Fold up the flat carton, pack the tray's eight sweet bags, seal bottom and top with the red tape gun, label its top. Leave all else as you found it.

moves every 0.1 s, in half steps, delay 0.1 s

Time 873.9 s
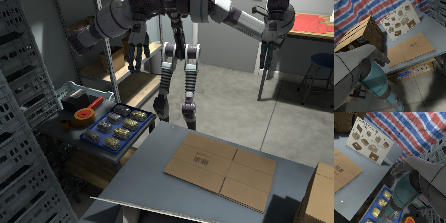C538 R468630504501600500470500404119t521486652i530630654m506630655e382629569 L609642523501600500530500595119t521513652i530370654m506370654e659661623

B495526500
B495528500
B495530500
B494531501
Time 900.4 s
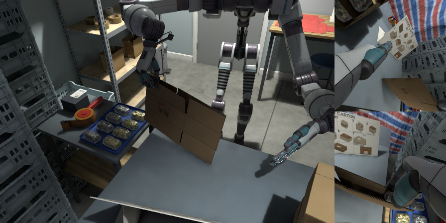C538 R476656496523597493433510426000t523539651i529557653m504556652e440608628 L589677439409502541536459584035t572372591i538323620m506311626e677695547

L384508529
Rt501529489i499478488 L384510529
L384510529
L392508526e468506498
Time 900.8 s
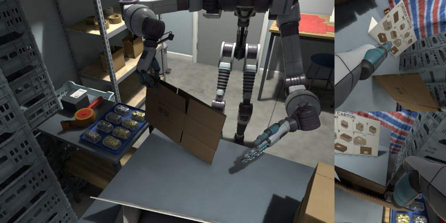C538 R476656496523597493433510426000t522539651i529557653m504556652e440608628 L564679445409502541536459584035t572372591i538323620m506311626e665699549

L432504516e495500493
R502498501
L504500500
hold
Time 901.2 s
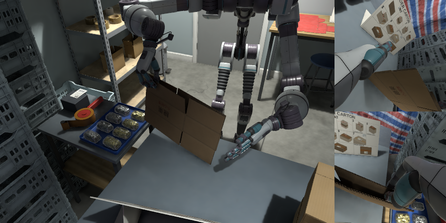C538 R477655496523597493433510426000t522539651i529557653m504556652e440608628 L556680447409502540536459584035t572372591i538323620m506311626e664699548

hold
hold
L474488521
L452474544
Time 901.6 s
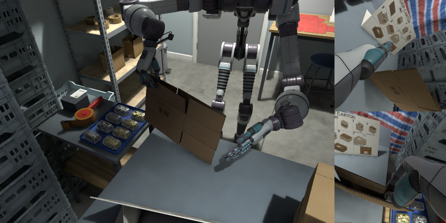C538 R476656496523597493433510426000t522539651i529557653m504556652e440609629 L554679449408502540536459584035t572372591i538323620m506311626e663699549

L441476554
R499498502499504497500t500529489i499477487m503491494 L443484550e497508510
R499500497502518496500 L453492537e512498497
R498500495504532495500 L469498518e508494493
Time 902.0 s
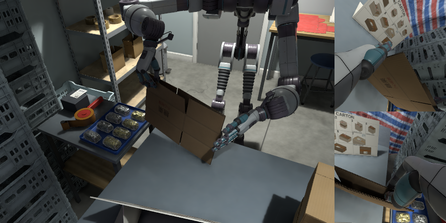C538 R476655496524597492429512431000t522539651i529557653m504556652e440609628 L542675459408502540536459584035t572372591i538323620m506311626e663701551

R499502488506546492500 L479502501
R500504482507554490500 L479502492500500500500t499499500m500501500
R502506463506556487500e520500432 L473502487500498500500
R506508445505554485500i499480489m504487493e527498415 L467502482502498501500t499500502m499502502e486484478
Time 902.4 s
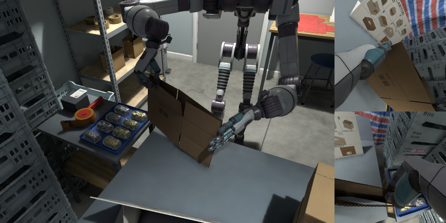C538 R475656492527595487410520462000t518539651i529554652m503560653e443609618 L538675457407503538534459585035t573371589i538322619m507309624e661700549

R512510428504546487500e533500407 L458504477502500501500t499502503i499501500e491476467
R517510419503538490500t507530488i499482490m503489494 L456506472500498500500t498501504i499501500e480474468
R516508417501534494500 L455504469500496500500t494500504i500499499m500501502e477472469
R515506418502534496500 L452500470500496500500t491498503i500499500m500500501e482466463
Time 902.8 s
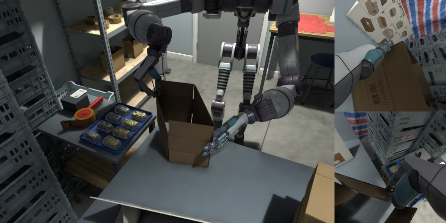C538 R477657476530593481405529491000t520538651i529556652m504558653e451609599 L529676451406502535531459586035t574372591i537323619m506311626e658694543

R517506419501532498500t505531488i499480489m503492496 L446502474501496498500t495500502m501500500e487462458
R519506418498530499500 L441504476501494498500t499501502i500501501e475466464
R519508425497532501500 L430506484t500501501i500499498m500500499e455476478
R515506432499534502500 L419506494500496500500e439482488
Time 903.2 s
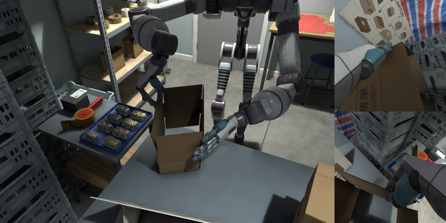C538 R480659459526593474406530515000t520538652i529556652m507557653e462609580 L517676446405502532528459587035t572373593i537324622m507311626e652688536

R513504444500530500500 L413502505500496500500t499500501i500498498
R512502457498526499500 L421500513501496498500t498500500i500497497
R509500476 L450502512t499500500
R506498496499504502500 L480500506i500498497
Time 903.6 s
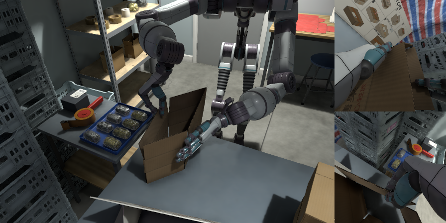C538 R481659450520593470410529532000t520538652i529556652m507558653e471609569 L502677447404502529526459587035t571372591i537323620m506311625e641685535

R504498529499504502500 L494502508t502501502
R503500559500508500500 L498504508498500499500
R497502576500508500500 L501504507t500500501i501498498
R495504580502506501500t503532487m500493496e456504554 L504504506500500500500t498499501
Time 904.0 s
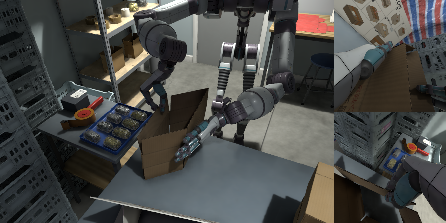C538 R482659460516594469411527537000t520538652i529556652m507557653e465611576 L502677448404502528525459588036t574373593i537323621m506311625e641686536

R496506578503504504500e460500552 L506506505t499500500i501498497
R499508577505500504500e463498549 L510508503t499499499i500499498
R499516575506498505500 L510508503t500500499i500501500
R498516568506500505500 L506504501t500499499
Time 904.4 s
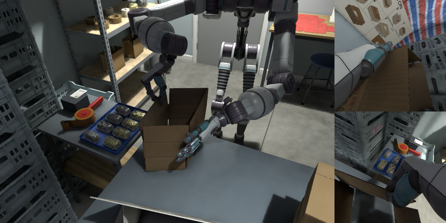C538 R481661477511595470411523540000t519538651i529555652m507558653e457611588 L504679449404502528525459588036t573372592i538322618m506311625e643688537

R499514544 L504504502i500501501
hold
R500502500503498499500
hold
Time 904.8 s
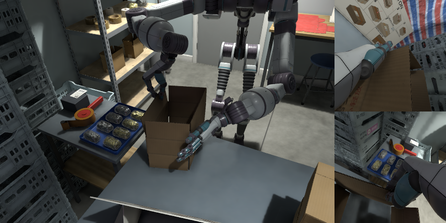C538 R480663483510595471411521540000t519539651i529555652m507558654e455612591 L504679449404502528525459588035t574372591i538323619m506311625e643688537

hold
hold
R513504519 L492498480
R524508534t503523493i499485493m500494497 L486500464
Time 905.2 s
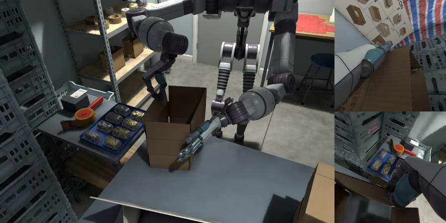C538 R481663484510595471411521540000t519539651i529555652m507558654e454612592 L503679447404502528525459588035t573372591i538323619m506311625e642687537

R516506523t501508498i500495498m500498499 L488500474
R505504507t500499500i500500499m500501500
Ri500502500
Rt500501499i500505502m500502500
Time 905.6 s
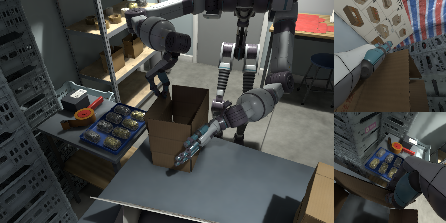C538 R483664487510595471411521540002t519534652i529554652m508558653e453613594 L502679444404502529525459588035t573372591i538323619m506311625e639685535

Rt500502499i500504501m500502500
Rt500500499i500506500m500504500
Rt501495500i500512500m500509500
Rt501492501i500523500m500515501
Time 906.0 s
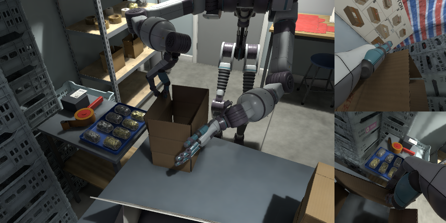C538 R484664487510595472411521540008t519534651i529561652m508563653e453613594 L502679444404502529525459588035t573372591i538323619m506311625e639685535

Rt502490502i500522502m499515501
Rt501490502i500518502m499517501
Rt501490501i500512502m499517501
Rt500489500i500511500m499516500
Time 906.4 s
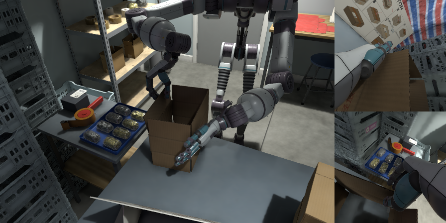C538 R484664487510595472411521540043t521522653i529586655m507584655e453613594 L502679444404502529525459588035t573372591i538323619m506311625e639685535

Rt500489500i500511500m499513500
Rt500489500i500512500m499512500
Rt501489500i500511500m500511500
Rt501489500i500511500m500511500
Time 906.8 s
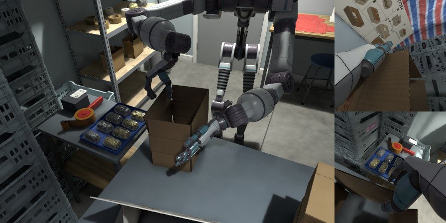C538 R484664487510595472411521540072t521509653i529601655m506601655e453613594 L502679444404502529525459588035t573372591i538323619m506311625e639685535

Rt500488500i500511500m500511500
Rt500488500i500511500m500511500
Rt500489500i500511500m500511500
Rt500490499i500511500m500511500
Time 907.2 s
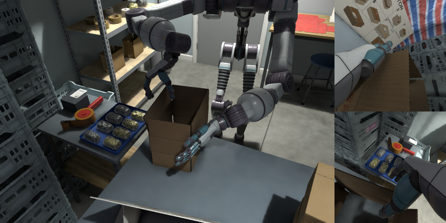C538 R484664487510595472411521540101t521493653i530615655m506615655e453613594 L502679444404502529525459588035t573372591i538323619m506311625e639685535

Rt500493498i500509500m500511499
Ri500506500m500511500
Ri500507499m500508500
Rm500505500
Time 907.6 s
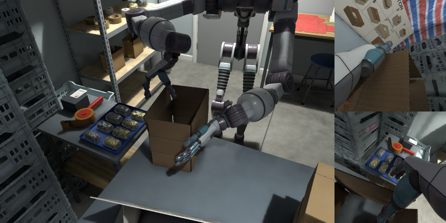C538 R484664487510595472411521540119t521487652i530626655m506628655e453613594 L502679444404502529525459588035t573372591i538323619m506311625e639685535

hold
Ri500501500
hold
hold
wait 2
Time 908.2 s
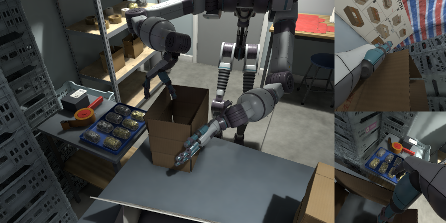C538 R484664487510595472411521540119t521486651i530628654m505630654e453613594 L502679444404502529525459588035t573372591i538323619m506311625e639685535

hold
L508500497
L553500488
L600500481498500499500
L619500484492502494500e594510499
R503490499 L611498500480506486500e599500497
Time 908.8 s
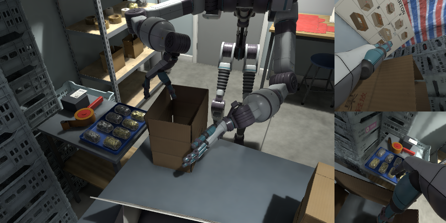C538 R483664487510595472411521540119t521486651i530628654m505630654e453613594 L516679441404504528524460588035t573372591i538323619m506311625e652687535

R501454498e500470496 L594500525462514473500
R499420493502496501500e502438492 L579504547448520460500
R498430477504472506500e504438491 L574504558442522454500
R498460457504446511500e506460492 L575502561439524455500
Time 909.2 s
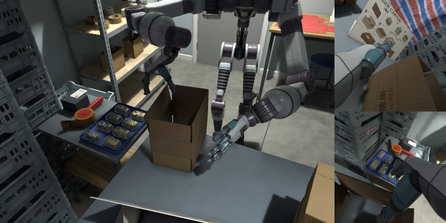C538 R483653485510596472409520536119t521486651i530628654m505630654e454603592 L536681448412535531527482595035t573372591i538323619m506311625e675685534

R500490445505434513500e503484495 L574510562439524455500
R499500437505430513500e503490495 L570510562440524454500
R500504436505428513500 L569512564441522452500
R500496436503428512500 L569504564438522453500
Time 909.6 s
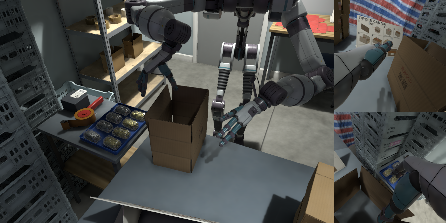C538 R483650474512598484401510489119t521486651i530628654m506630654e455600590 L553685461434573518541515590035t573372591i538323619m506311625e696679535

R500502440505428513500 L570514571440524454500
R501502438502428514500 L566512571442524454500
R502502436503428512500 L554510577446520456500
R502504436503428512500 L539506585454518462500
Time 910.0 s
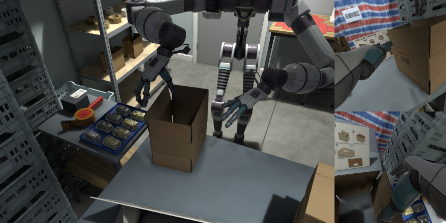C538 R484649460508600494421503439119t521486651i530628654m506630654e457601587 L569688475463592487562535570035t573372591i538323619m506311625e712674540

R502504436501426512500e512502484 L518496597474510476500e529496518
R501502443501432512500 L500486606491502491500e509510518
R499500464499458506500 L486480617499498497500
R500504487 L474478618501496498500
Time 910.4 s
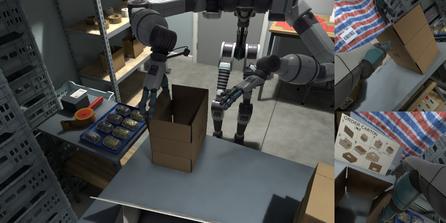C538 R483649448500600501460501408119t521486651i530628654m506630654e460601583 L573687496475593472570538560035t573372591i538323619m506311625e715677544

L453478606501494498500
L430482591501490498500e393554491
L406488570501486498500e357556484
L388492553501482498500e332554486
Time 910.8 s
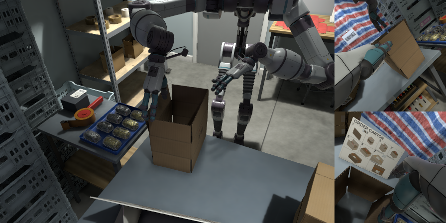C538 R483649448500600500462500407119t521486651i530628654m506630654e460601583 L562682517476593470566538565035t573372591i538323619m506311625e695689544

L380494547501480498500e321544494
L383490546499482497500e327532504
L423492532498488499500e386516505
L471496515
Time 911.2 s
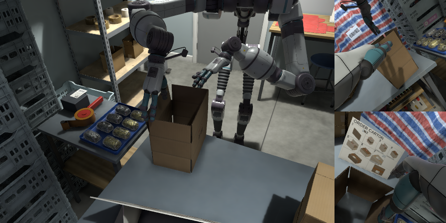C538 R483650447501600500462500407119t521486651i530628654m506630654e460601583 L538681527481593468557536573035t573372591i538323619m506311625e662696544

hold
hold
hold
hold
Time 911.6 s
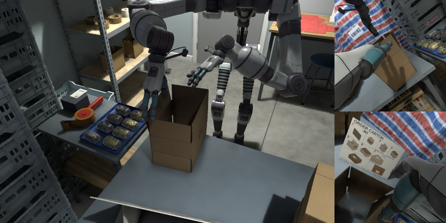C538 R484650447500600500462500407119t521486651i530628654m506630654e460601583 L537680528481593468556537574035t573372591i538323619m506311625e661696544

hold
R499502502 L498502499
hold
hold
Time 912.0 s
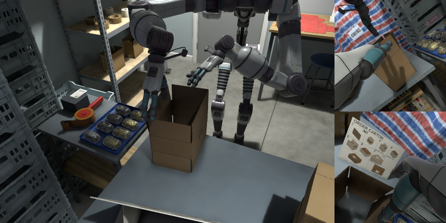C538 R483650448500600500462500407119t521486651i530628654m506630654e459601584 L537681528481593467556537574035t573372591i538323619m506311625e661696544

hold
hold
hold
Re501514498
Re502534496
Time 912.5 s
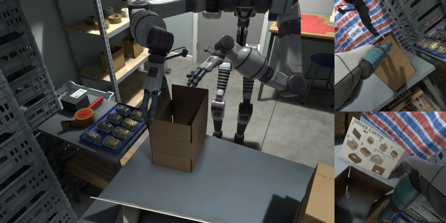C538 R483650448500600500462500407119t521486651i530628654m506630654e459602583 L537681528481593467556537574035t573372591i538323619m506311625e661696544

Re504550497
R498500499e506552492
Re508552493
Re511554492
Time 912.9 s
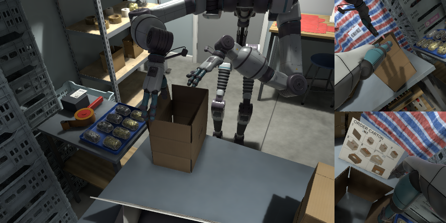C538 R483650448501600500462500407119t521486651i530628654m506630654e461613582 L537681528481593468556537574035t573372591i538323619m506311625e661696544

R500498500499500502500e513552491
Re516552490
Re519552489
Re521552488
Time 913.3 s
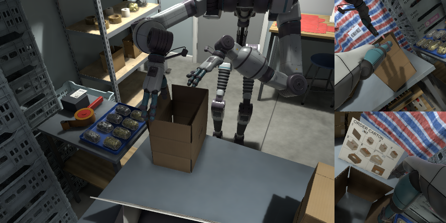C538 R483650448500600500462500407119t521486651i530628654m506630654e464625581 L537681528481593467556537574035t573372591i538323619m506311625e661696545

Re524554487
R498502499e519540489 L500500500
Re510518494
hold
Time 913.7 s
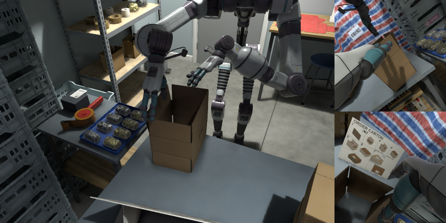C538 R483650447501600500462500407119t521486651i530628654m506630654e467633579 L537681527481593468556537574035t573372591i538323619m506311625e661696544

hold
hold
hold
hold
R506536501 L502500496
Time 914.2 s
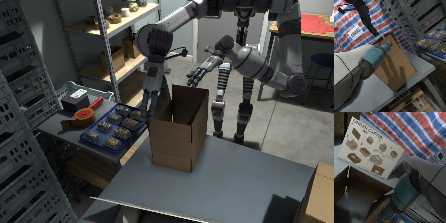C538 R483650447500600500462500407119t521486651i530628654m506630654e467633579 L537681528481593468556537574035t573372591i538323619m506311625e661696544

R513568504 L503500490
R516566517502498501500 L497500474501498498500
R517534530503498499500 L489498459
R518512542511500496500 L484498450502500496500m500501501
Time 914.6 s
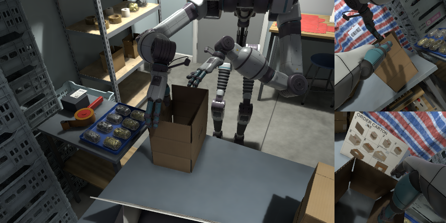C538 R486662451500600501463501407119t521486651i530628654m506630654e467639583 L536680522483593468556536574035t573372591i538323619m506311626e661695543

R520502547520500492500 L482500449504500495500e487478476
R519506544526500488500 L484504446506500492500m500500501
R518516542528500489500 L485512444509500486500
R516532536521498493500 L484522450511500486500
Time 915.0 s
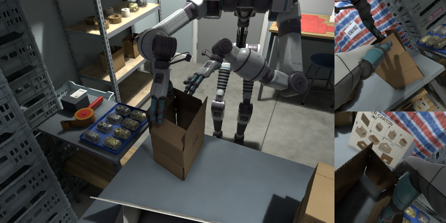C538 R490662460506599514463515408119t521486651i530633652m506630654e466639583 L533681513487595470558531575035t573372591i538323619m508310626e658691539

R511546532513498495500 L488532461511500486500
R508560528502500501500i500493502e488524530 L493538472511498486500m497501501
R507568523490502506500i500492503 L495538482511498487500
R504578520480500508500 L494534488510500489500m500502503
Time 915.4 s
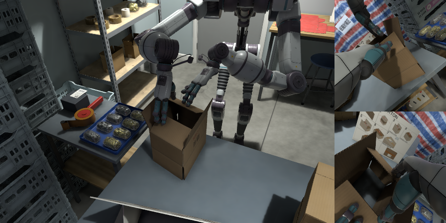C538 R493668466506599514463515408119t521486651i530632653m505631654e464642587 L531687506497597476561521577036t573372591i538323619m504309624e654688536

R506578516476500508500i501495502m501498501 L495530491510500489500m503503504
R505560509488498506500i501495502 L495522493m504503504
R502546501m502495502 Li500501502m505502503
R499518493506498496500 L496506494m504501501
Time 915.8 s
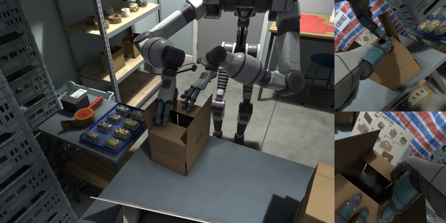C538 R493679469498600498463497407119t522485651i530626655m505630654e460650599 L531691505501598478561517578036t573372591i538322619m505310625e653688537

Rt499502501i500503499 Li500501501
Li500501500m503502502
Rt499503501i500503499 Li500501501
Lm501503502
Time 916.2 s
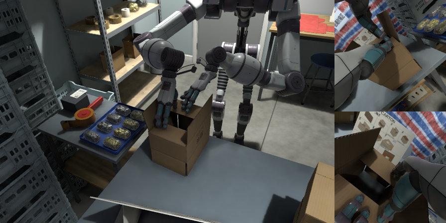C538 R493679469499600499463499407119t522486652i530629654m506630655e461650599 L531691505501598479561516578035t573372591i537322618m507310625e652688536

L508488493499508502500i501501502e520490490
Rt498502500 L534450476497522512500e567478477
Rm501499500 L555418460493534519500m499500500
L562412450491540522500i499500500m499498499
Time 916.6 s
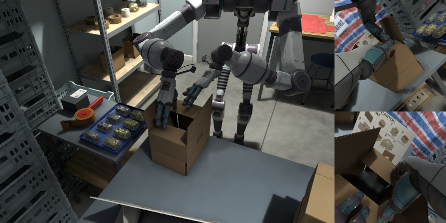C538 R493679469500600499463499407119t522486651i530629654m506630655e461650599 L537682500491597476570523567034t573372591i538323620m508313627e664684532

L554426437493544523500i499500499m499498499
L541452420498546523500m499499499
Rt500502500 L531478404502546523500
Rt500503500 L523494398503544521500
